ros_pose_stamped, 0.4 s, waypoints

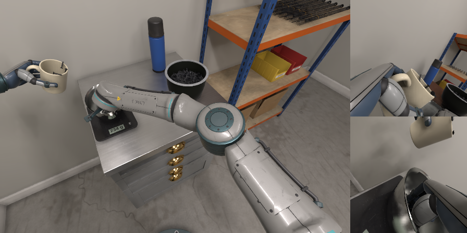R 588 286 42, 17 -2 -98, 73 68 11, 10, tips 15 35 123, 24 61 123, 6 58 123, -9 31 78, -18 32 70. L 609 441 200, 23 -86 -45, -97 -20 -11, 69, tips 15 -4 124, 21 -89 122, 4 -86 123, -13 -86 120, -28 -85 106. Camera 127 2 571, 64 2 -77, 3 -100 0
right_pose: {position: {x: 0.5875, y: 0.2857, z: 0.0417}, orientation: {x: 0.402, y: 0.912, z: 0.024, w: 0.084}}
right_gripper: {position: 0.0098}
right_thumb: {thumb_x: 0.0150, thumb_y: 0.0346, thumb_z: 0.1226}
right_index: {index_x: 0.0239, index_y: 0.0612, index_z: 0.1226}
right_middle: {middle_x: 0.0064, middle_y: 0.0577, middle_z: 0.1232}
right_ring: {ring_x: -0.0087, ring_y: 0.0314, ring_z: 0.0784}
right_little: {little_x: -0.0183, little_y: 0.0321, little_z: 0.0703}
left_pose: {position: {x: 0.6092, y: 0.4411, z: 0.2003}, orientation: {x: 0.642, y: -0.560, z: 0.434, w: 0.293}}
left_gripper: {position: 0.0692}
left_thumb: {thumb_x: 0.0153, thumb_y: -0.0035, thumb_z: 0.1236}
left_index: {index_x: 0.0207, index_y: -0.0894, index_z: 0.1225}
left_middle: {middle_x: 0.0036, middle_y: -0.0860, middle_z: 0.1231}
left_ring: {ring_x: -0.0128, ring_y: -0.0865, ring_z: 0.1197}
left_little: {little_x: -0.0275, little_y: -0.0850, little_z: 0.1056}

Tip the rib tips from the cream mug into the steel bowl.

right_pose: {position: {x: 0.5872, y: 0.2855, z: 0.0417}, orientation: {x: 0.402, y: 0.912, z: 0.024, w: 0.084}}
right_gripper: {position: 0.0004}
right_thumb: {thumb_x: 0.0150, thumb_y: 0.0406, thumb_z: 0.1216}
right_index: {index_x: 0.0239, index_y: 0.0587, index_z: 0.1223}
right_middle: {middle_x: 0.0064, middle_y: 0.0504, middle_z: 0.1225}
right_ring: {ring_x: -0.0087, ring_y: 0.0314, ring_z: 0.0785}
right_little: {little_x: -0.0180, little_y: 0.0323, little_z: 0.0707}
left_pose: {position: {x: 0.6089, y: 0.4410, z: 0.2011}, orientation: {x: 0.642, y: -0.561, z: 0.434, w: 0.292}}
left_gripper: {position: 0.0542}
left_thumb: {thumb_x: 0.0187, thumb_y: -0.0576, thumb_z: 0.1046}
left_index: {index_x: 0.0206, index_y: -0.0605, index_z: 0.1214}
left_middle: {middle_x: 0.0043, middle_y: -0.0682, middle_z: 0.1201}
left_ring: {ring_x: -0.0118, ring_y: -0.0804, ring_z: 0.1196}
left_little: {little_x: -0.0274, little_y: -0.0837, little_z: 0.1064}
